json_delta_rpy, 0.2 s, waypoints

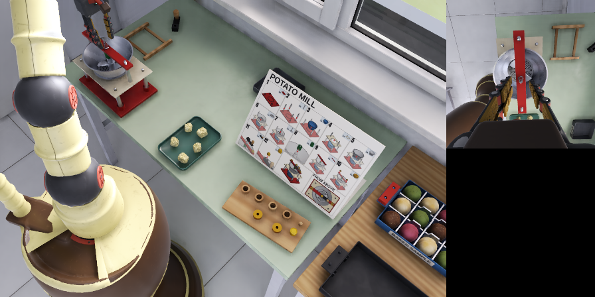R 586 254 259, 0 -1 -100, 91 -41 0, 42. Base. Camera -286 -476 1254, 50 18 -85, 33 -94 0

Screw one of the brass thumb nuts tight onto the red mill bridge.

{"arm": {"position": {"x": -14.7, "y": -29.7, "z": 10.2}, "rotation": {"roll": 0.0, "pitch": 0.2, "yaw": 0.0}, "grip": 0.33}, "base": {"forward": -0.1, "left": -0.2, "turn_left": 0.0}}
